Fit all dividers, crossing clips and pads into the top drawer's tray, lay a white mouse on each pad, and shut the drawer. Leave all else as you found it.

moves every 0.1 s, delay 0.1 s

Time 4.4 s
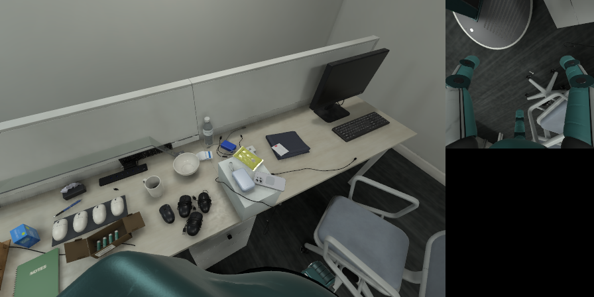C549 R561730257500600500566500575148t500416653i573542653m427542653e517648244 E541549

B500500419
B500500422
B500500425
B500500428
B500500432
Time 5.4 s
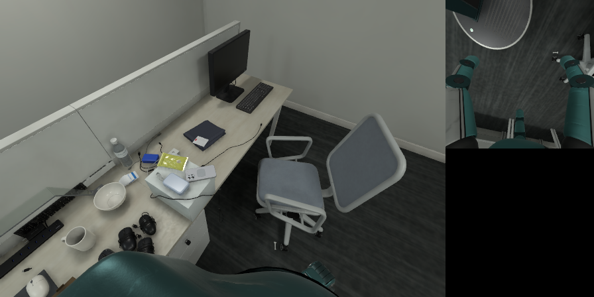C549 R561730257500600500566500575148t500416653i573542653m427542653e517648245 E541549

B500500462
B500500468
B500500473
R500500501 B500500479
B500500486
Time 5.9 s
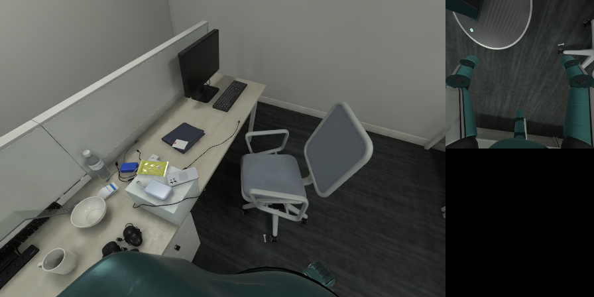C549 R561730257500600500566500575148t500416653i573542653m427542653e517648244 E541549

B500500493
B498500498
B492500501
B483500504
B474500506
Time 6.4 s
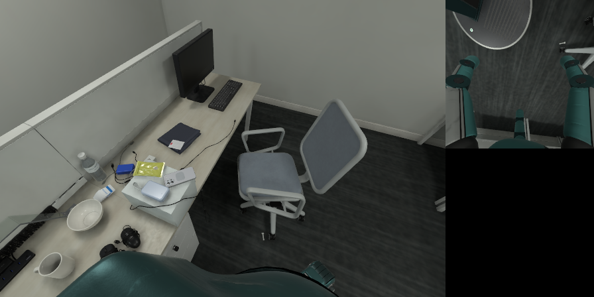C549 R560731257500600500566500575148t500416653i573542653m427542653e517648244 E541549

B465500508
B457500509
B449499511
B443499512
B438499512
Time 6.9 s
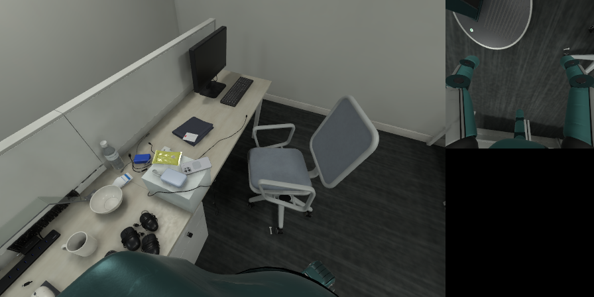C549 R561730257500600500566500575148t500416653i573542653m427542653e519648246 E541549

B435499512
B432499513
B431499513
B430499513
B432499513
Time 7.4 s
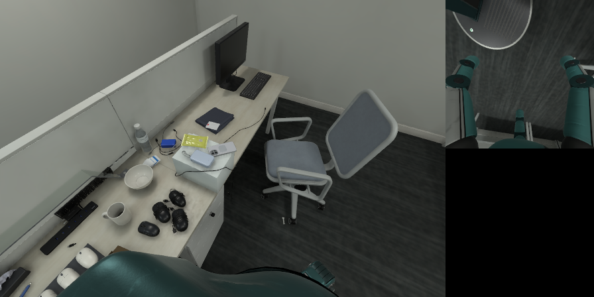C549 R561730258500600500566500575148t500416653i573542653m427542653e520648247 E541549

B435499513
B440499512
B445499510
B451500509
B458500507
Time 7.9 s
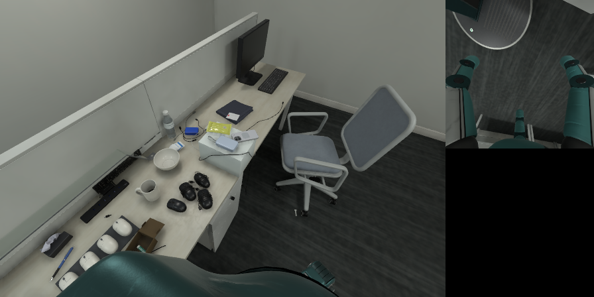C549 R561730258500600500566500575148t500416653i573542653m427542653e519648247 E541549

B466500507
B475500506
B485500503
hold
hold
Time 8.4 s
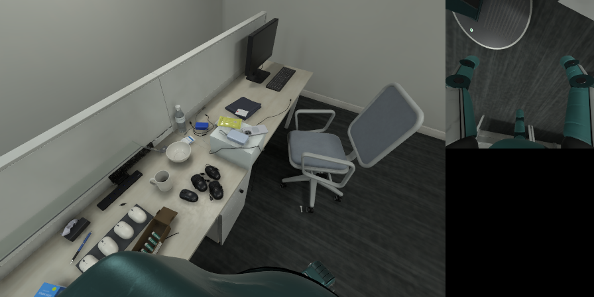C549 R561730258500600500566500575148t500416653i573542653m427542653e518648245 E541549

hold
hold
hold
hold
R500501500
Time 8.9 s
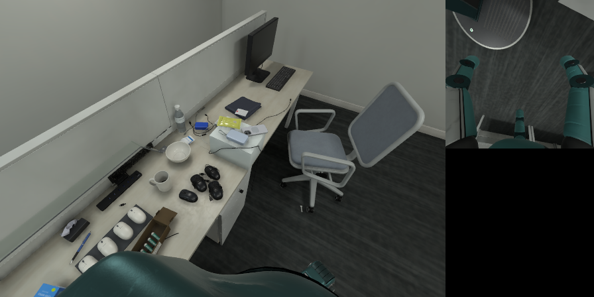C549 R561730258500600500566500575148t500416653i573542653m427542653e517648244 E541549

R501506501e500505500
R501511501e500512500
R500517500e499518500
R499522499e500520500
R499526499e502520501
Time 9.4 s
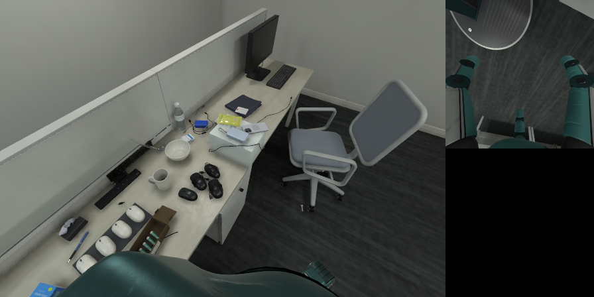C549 R561731258500600500566500575148t500416653i573542653m427542653e517648244 E541549

R500524500e502520501
R501520501e500520500
R501519501e500521500
R500521500e500521500
R500521500e500521500
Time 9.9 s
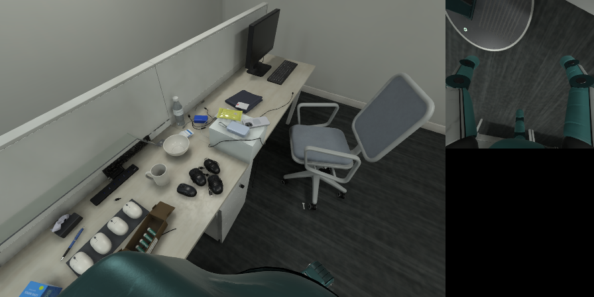C549 R561732258500600500566500575148t500416653i573542653m427542653e518648245 E541549

R500521500e500521500
R500521500e500521500
R500519500e499521500
R500520500e500521500
R500521500e500521500
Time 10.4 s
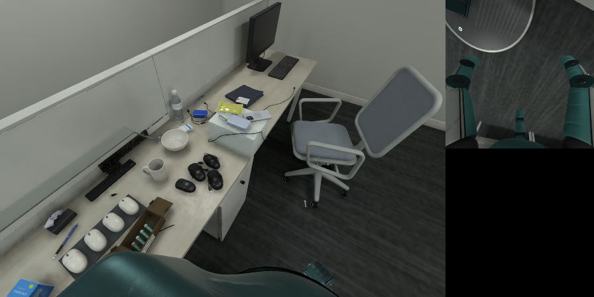C549 R561732258500600500566500575148t500416653i573542653m427542653e518647245 E541549

R500521500e500521500
R500521500e500521500
R500520500e499521500
R500519500e499521499
R500516500e498521499
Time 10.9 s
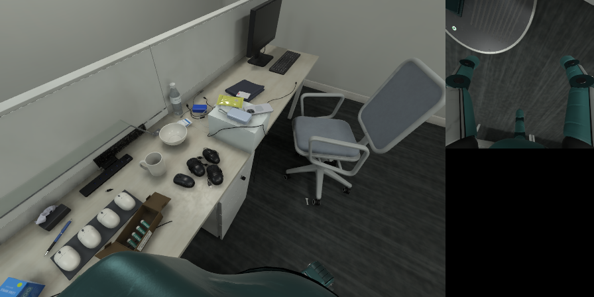C549 R561732258500600500566500575148t500416653i573542653m427542653e518647245 E541549

R500511500e498517499
R500505500e498509499
hold
hold
R494504511502496499500t500502500i499499500m501499500
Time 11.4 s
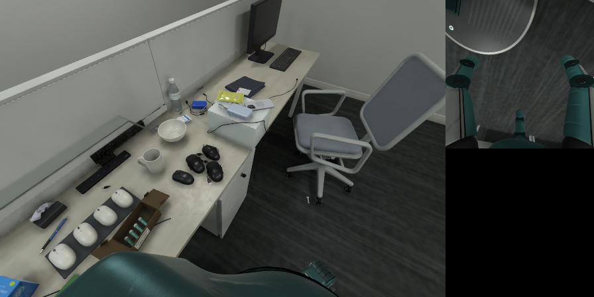C549 R561730258500600500566500575148t500416653i573542653m427542653e517648244 E541549

R488508525505491497500t500507500i494497500m506497500
R479510539509486495500t500512500i490494500m510494500
R473511550513482493500t500511500i490494500m510494500
R469510553515481493500t500508500i491495500m509495500
R467507553516481493500t500505500i491495500m509495500
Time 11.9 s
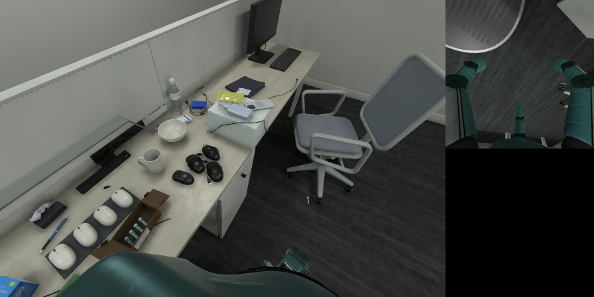C549 R550735279508598518543481588124t500429653i561535653m439535653e510649242 E541549

R465503553517482493500t500504500i491495500m509495500
R464499552518483493500t500505500i491495500m509495500
R462495550519483493500t500507500i491495500m509495500
R460491548520484494500t500508500i490494500m510494500
R458488546521485494500t500509500i490494500m510494500
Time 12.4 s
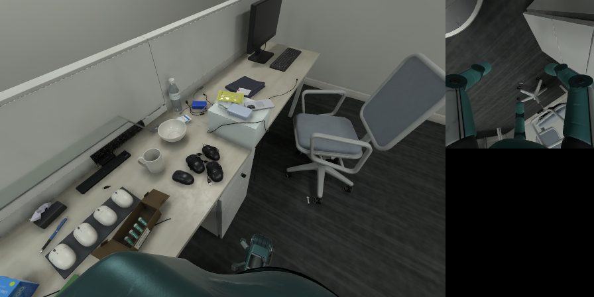C549 R530734308509586551510449585097t500439653i547527653m453527653e506649236 E541549

R457485544521485495500t500508500i490494500m510494500
R456482541521485495500t500508500i490494500m510494500
R455481538520485496500t500508500i495497500m505497500
R455481535520486496500t500509500i495497500m505497500
R459483532519488497500t500512500
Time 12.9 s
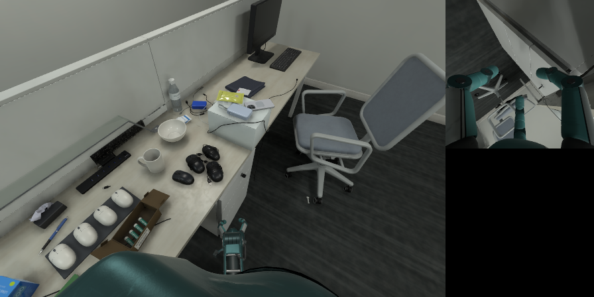C549 R508725328501564577486424563072t500450653i536521653m464521653e507649234 E541549

R472493529514492498500t500503499i493496498m506496498
R485503526507495499500t500512497i482490494m518490494
R493507521503498500500t500503500i501500500m499500500
R498507515t500509499i495497499m506497499
R500504508t500498502i509505503m491505503
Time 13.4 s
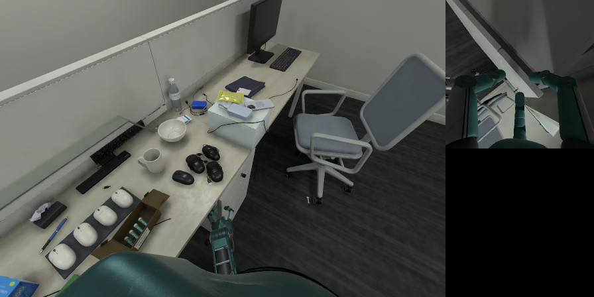C549 R497724342494550587478415547049t500463652i526515651m473515651e506649242 E541549

hold
R500500500
Rt500499500i503502500
R500501501
R502502505
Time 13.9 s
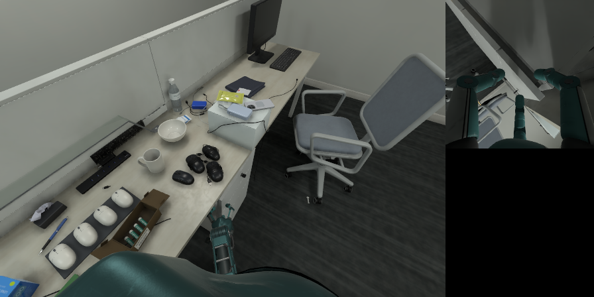C549 R497724343494550587478415547060t500461653i533519653m467519653e506649244 E541549

R504504510
R506507515500499500500
R507509518
R507508517
R506507513
